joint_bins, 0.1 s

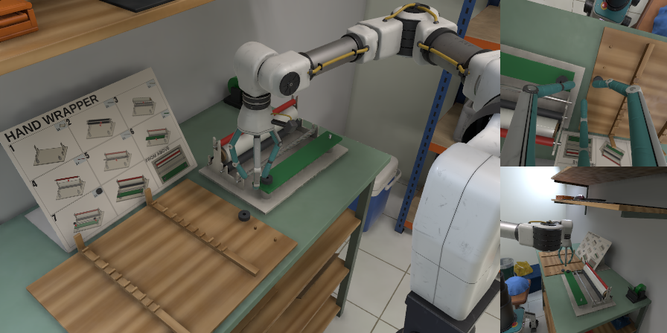R joints 89 34 -94 118 86 -87 4, 502 -52 950, 0 0 -100, 17 99 0, 41, tips 0 -27 199, 24 13 199, -23 14 200. Torso joints 389. Base. Camera -79 510 1616, 57 -54 -62, -68 -73 1

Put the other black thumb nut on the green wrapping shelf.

124 127 125 128 122 131 125 60 128 128 128 128 128 128 128 128 128 128 128 128 128
